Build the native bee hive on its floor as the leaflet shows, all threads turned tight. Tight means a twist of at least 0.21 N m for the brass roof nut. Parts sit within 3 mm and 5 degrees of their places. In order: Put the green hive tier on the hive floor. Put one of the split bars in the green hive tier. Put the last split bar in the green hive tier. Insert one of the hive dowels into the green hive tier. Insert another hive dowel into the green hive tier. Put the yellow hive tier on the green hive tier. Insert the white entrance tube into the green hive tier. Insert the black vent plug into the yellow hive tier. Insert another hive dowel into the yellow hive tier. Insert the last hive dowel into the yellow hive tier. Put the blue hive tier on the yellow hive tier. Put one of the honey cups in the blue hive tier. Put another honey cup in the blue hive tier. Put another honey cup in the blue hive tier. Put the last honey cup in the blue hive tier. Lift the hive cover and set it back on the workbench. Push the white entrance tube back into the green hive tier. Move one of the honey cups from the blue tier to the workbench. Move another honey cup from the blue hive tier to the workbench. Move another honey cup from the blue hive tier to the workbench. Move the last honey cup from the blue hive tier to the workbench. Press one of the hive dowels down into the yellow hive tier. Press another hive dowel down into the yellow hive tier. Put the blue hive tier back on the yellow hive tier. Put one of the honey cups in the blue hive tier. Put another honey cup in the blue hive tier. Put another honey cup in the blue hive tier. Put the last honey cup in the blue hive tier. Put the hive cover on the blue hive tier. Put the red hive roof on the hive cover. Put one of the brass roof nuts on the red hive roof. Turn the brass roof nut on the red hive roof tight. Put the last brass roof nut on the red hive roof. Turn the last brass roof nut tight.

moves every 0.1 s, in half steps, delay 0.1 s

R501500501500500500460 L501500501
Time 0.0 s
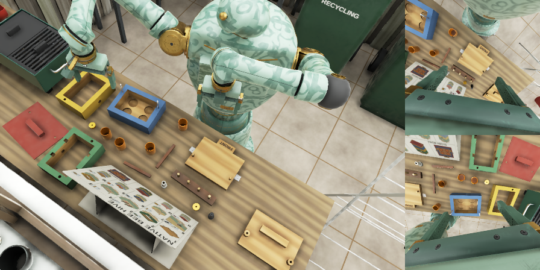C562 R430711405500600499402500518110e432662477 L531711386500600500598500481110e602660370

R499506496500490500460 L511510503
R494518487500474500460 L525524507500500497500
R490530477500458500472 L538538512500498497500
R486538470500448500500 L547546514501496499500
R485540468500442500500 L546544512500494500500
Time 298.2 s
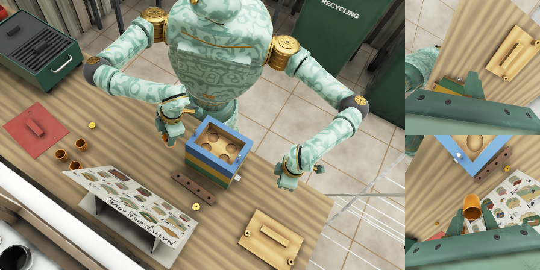C562 R494729364489599490549497413039e435693403 L590750336500600499473499404000e643703386

R614500486494448505500e594504464
R613500488494448505500
R611498486493448507500
R611498486493450507500
R611498486494450508500e602508491
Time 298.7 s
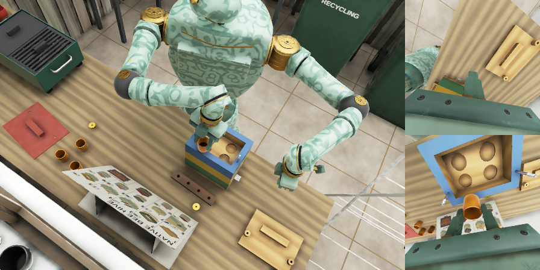C562 R523729360491598481583497445039e460696393 L590750336500600499474499404000e643703386

R593506489495458507500e584510497
R563514492496472504500e557520500
R533516495496484501500
R514510498
R504504499497498500500
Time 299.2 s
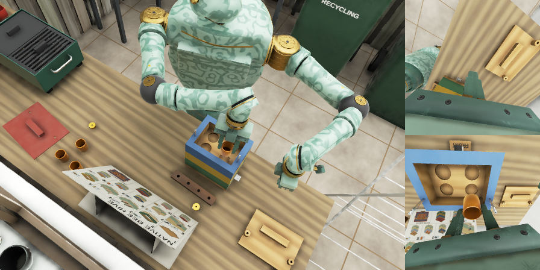C562 R541732358492597476595500470039e480699392 L590750336499600499473499404000e643703386

hold
R500500500
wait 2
R499502501
R499510501
R499526501
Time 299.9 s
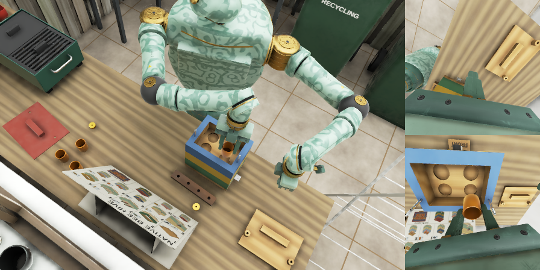C562 R542732358492596475595500470039e480701392 L590750336499600499474499404000e643703386

R501540501
R501548501
R500548503
R499538501
R499528501
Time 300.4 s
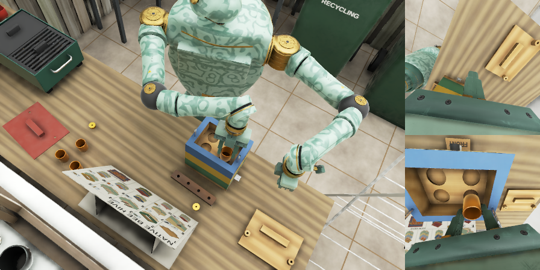C562 R542743358492596475595500470039e479708392 L590750336499600499474499404000e643703386

R500520503
R500518503
R501512501
R500508500
hold
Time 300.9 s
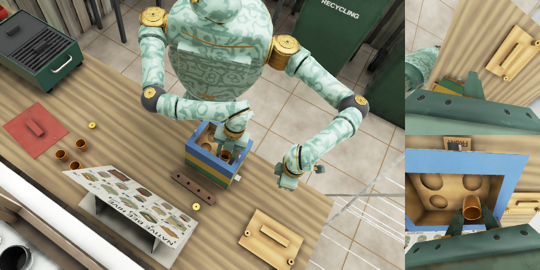C562 R542748358492596475595500470039e479713393 L590750336499600499474499404000e643703386

hold
hold
R499502501500500500508
hold
hold
hold
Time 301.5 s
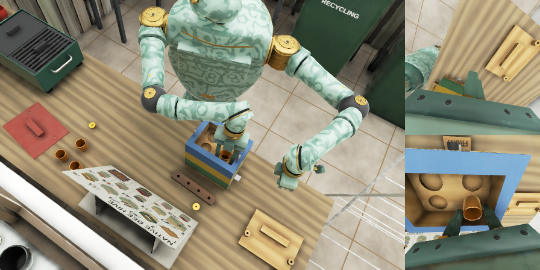C562 R542749358492596475595500470047e479713393 L590750336499600499474499404000e643703386

R501484501e503496500
R501460501
R500440500
R500428500
R497424500
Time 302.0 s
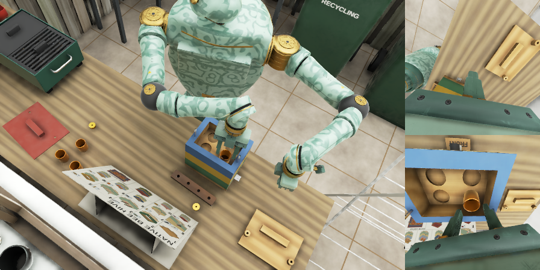C562 R542740358492596475595500470047e479708392 L590750336499600499473499404000e643703386

R496422501
R473446506501512499500e474436504
R431488513503530497500
R397520517503542495511
R386532519505546493500
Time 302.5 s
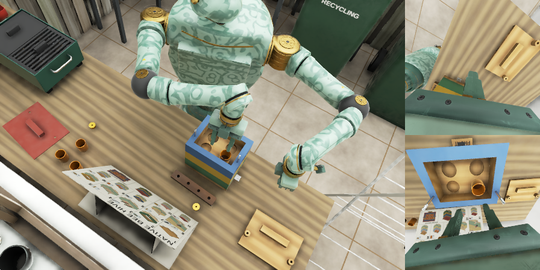C562 R533729359490597477591499458047e474693393 L590750337499600499474499404000e643703386

R387534521507546493500
R390536521506548495500
R390536521506548495500e399516529
R388536522506548495500
R387536521506548497500
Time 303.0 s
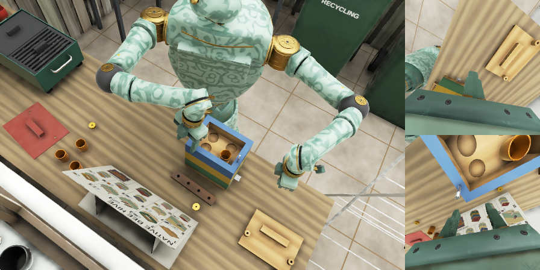C562 R504738364489598485565496424058e446694397 L590750337499600499474499404000e643703386

R387536521506548497500
R387534521504546499500
R388534522506546500500
R388534522504548502500e432518556
R390534521504548502500
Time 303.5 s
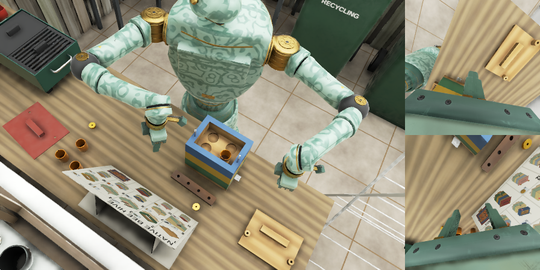C562 R475747369487599495528499404058e423697410 L590750336499600499473499404000e643703386

R388534520504546502500
R390534521504546502500
R390532521504546504500
R390532521503548506500
R390532521503548506500
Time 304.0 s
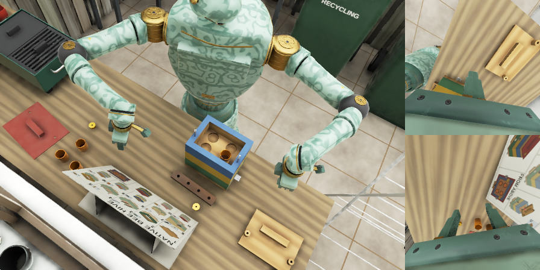C562 R446756374485599504486502401058e408702426 L590750337499600499474499404000e643703386

R390534521502546509500
R390532521502546509500
R390532521502546509500
R391532520502546509500
R394532520501544510500
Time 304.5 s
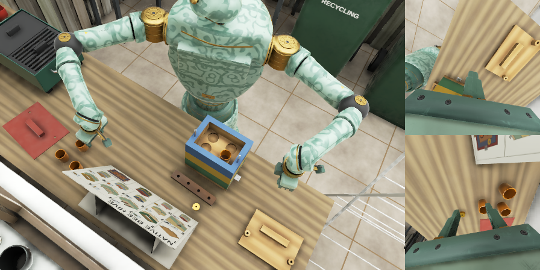C562 R417765380483598513445502416058e401705439 L590750337499600499474499404000e643703386

R411532518501536507500
R443534511500524506500
R470530505500512503500
R489518502500506503500
R496506501
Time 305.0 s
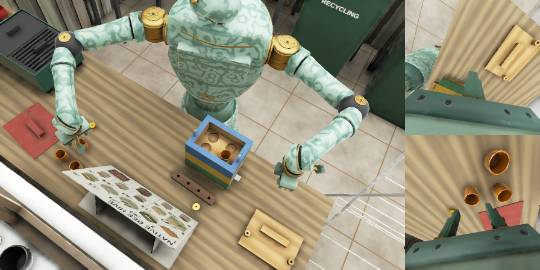C562 R400773383483597518427500432058e400709443 L590750336499600499474499404000e643703386

hold
hold
R503516500
R504532499499498499500
R503538500
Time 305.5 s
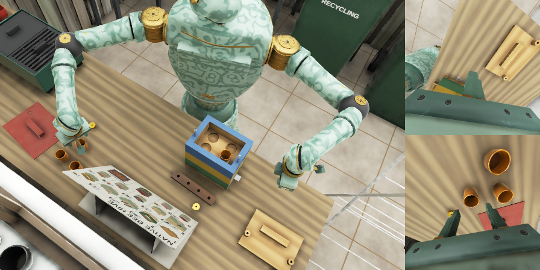C562 R400776383482597518426499432058e400710443 L590750337499600499473499404000e643703386

R500534500
R500532500
R500530500
R501518501
hold
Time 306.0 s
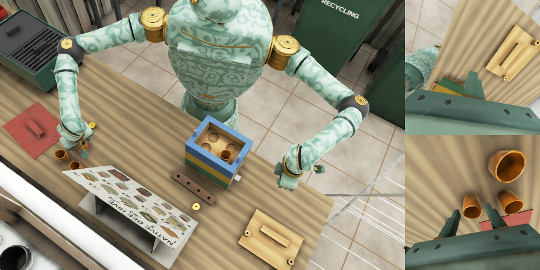C562 R400785382483597518427500432058e400714442 L590750336499600499473499404000e643703386

R501498501500500500500
hold
R499500501500500500478
hold
hold
hold
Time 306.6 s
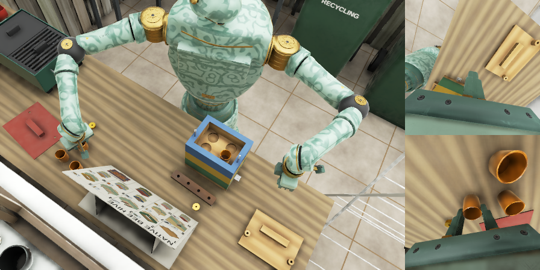C562 R400785382483597518427500432038e401714442 L590750336499600499474499404000e643703386

hold
R501496501
R503490500
R507468496500498500500
R515444489499496499500
R537430475499488496500
R559426461499482496500
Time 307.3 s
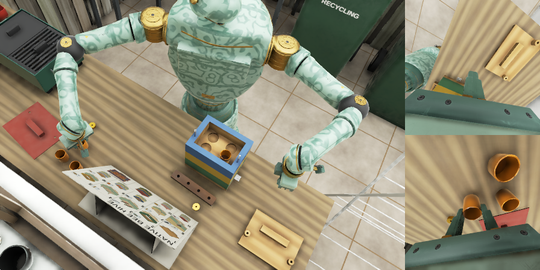C562 R402779381483597517428500431038e400712442 L590750336499600499474499404000e643703386

R572428451499478496500
R575428452499476496500
R579430453500474494500
R582432453500474494500
R586436455497472494500
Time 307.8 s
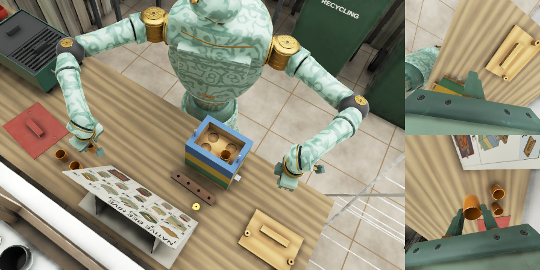C562 R419760370484598513443502418038e405705431 L590750337500600499473499404000e643703386

R588438461497472494500
R592440465499470496500
R595442468497470497500
R598446471497468497500
R599448476497466497500
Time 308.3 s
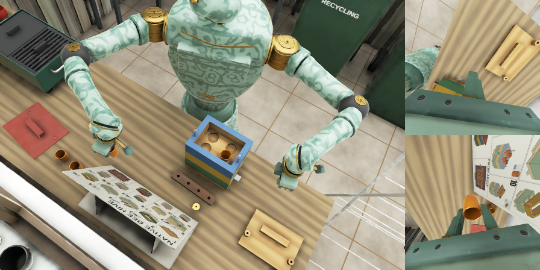C562 R443744360485599508467502406038e415696418 L590750336500600499473499404000e643703386

R600450483499466499500
R601450487499466499500
R605452491497464500500
R608458497497462500500
R609464504497460500500
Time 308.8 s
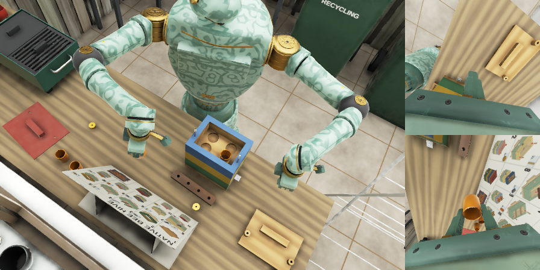C562 R469731355484599501497501400038e430688407 L590750336500600499474499404000e643703386

R609468510497460503500
R608472518497458503500
R608480524497458503500
R607492530497458505500e563500478
R606502537497456505500
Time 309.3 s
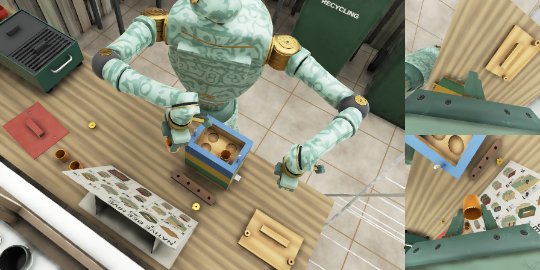C562 R498724358483598492534499406038e447682400 L590750336499600499474499404000e643703386

R601516541497456505500
R593526543497460505500
R568532533497470505500
R540532521497482503500
R518522511500492500500
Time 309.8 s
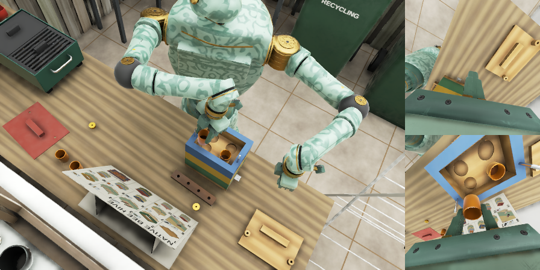C562 R522729368481597483565500424038e463685395 L590750337499600499473499404000e643703386

R508512506
R503502503500498500500
hold
hold
hold
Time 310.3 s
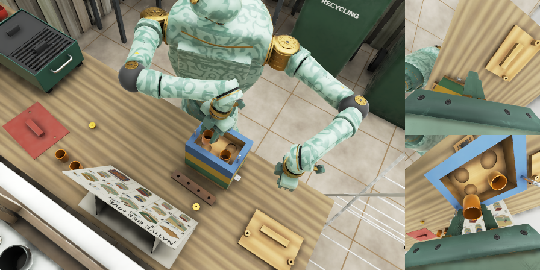C562 R524732369481597482568500427038e465687394 L590750336499600499473499404000e643703386

R500504500
R500510500
R499526501
R500542503e496540493
R500550503
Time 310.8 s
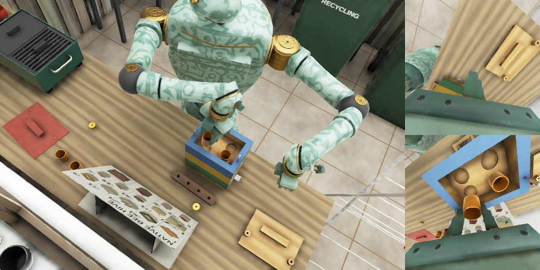C562 R524736369481597482568500427038e465689394 L590750337499600499474499404000e643703386

R500550503
R500538503
R500528503
R500520500
R500518500
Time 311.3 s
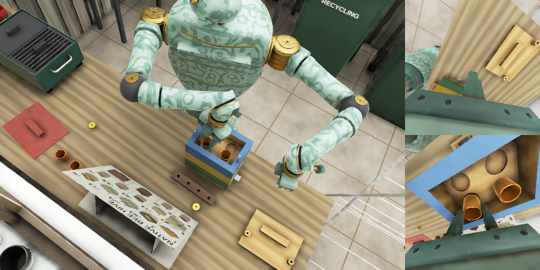C562 R524746369481597482568500427038e464698393 L590750337499600499473499404000e643703386

R500512500
R500508503
hold
hold
hold
R500500500500500500509
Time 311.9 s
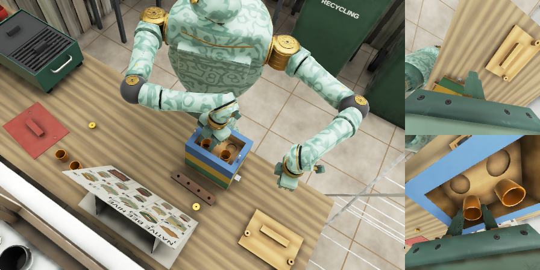C562 R524749369481597482568500427038e464701393 L590750336499600499474499404000e643703386

hold
hold
hold
R500486503
R499462501
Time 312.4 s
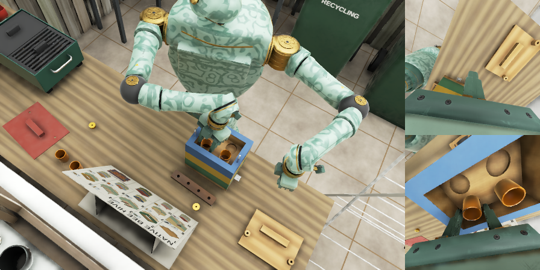C562 R524749369481597482568500427047e464701393 L590750336499600499473499404000e643703386

R500440500
R500428500
R501422501e505446509
R499422501
R474438510503512497511
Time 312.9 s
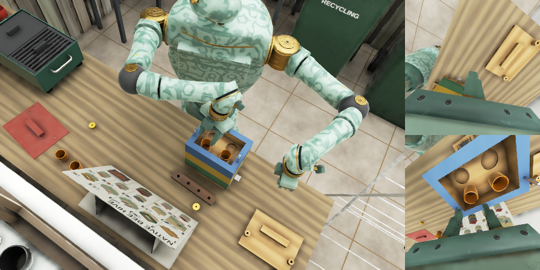C562 R524732369481597482568500427047e465689394 L590750336499600499474499404000e643703386

R432464523508532490500
R399490529509544486500
R386506522509548486500e388500534
R386518514509546489500e390520537
R389528505508544490500
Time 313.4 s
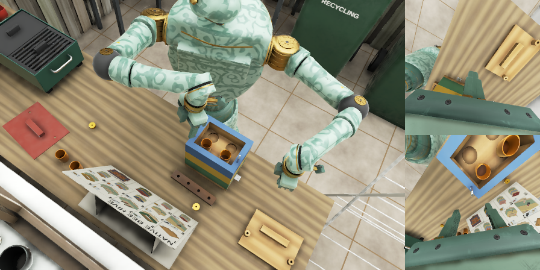C562 R504727374487599493543499410058e447681400 L590750337499600499473499404000e643703386

R388532498506540492500
R388536495506536492500
R390538491505534493500
R393540489503534495500
R393540486502532496500
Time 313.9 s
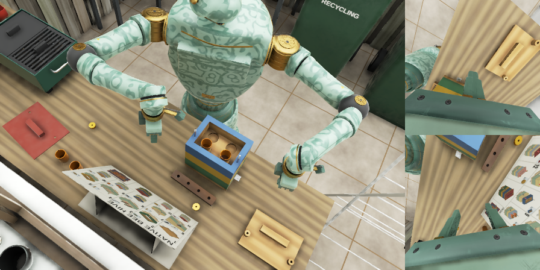C562 R475736372494600501510501401058e422690412 L590750336499600499473499404000e643703386

R393540486499530496500
R393542486499528496500
R395544484500528497500
R396544483499526499500
R396544483499526499500
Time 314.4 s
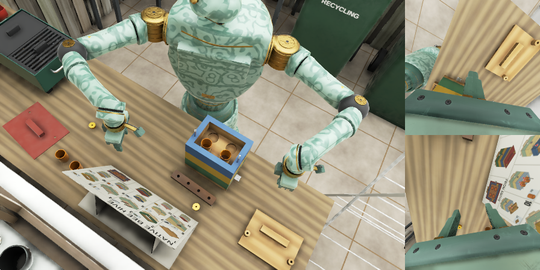C562 R447747368499600502483502401058e409700425 L590750337499600499474499404000e643703386

R398546482499526499500
R396550480497526500500
R399552478497524500500
R399552478499524501500
R402552478497522503500
